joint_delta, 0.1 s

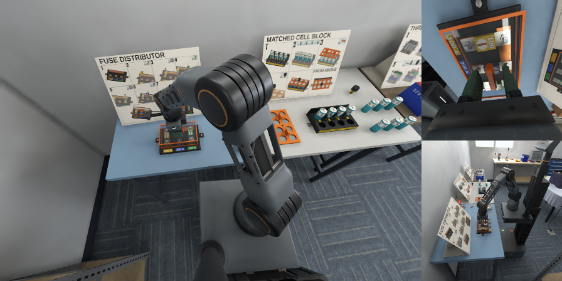R joints -39 28 106 0 46 -55, 404 281 65, -1 0 -100, 100 6 -1, 40. Torso joints 499. Base. Head -4 60. Camera 6 162 649, 50 -3 -87, -7 -100 0

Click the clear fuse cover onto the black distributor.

R500493499500508500500 B500500500 E501500
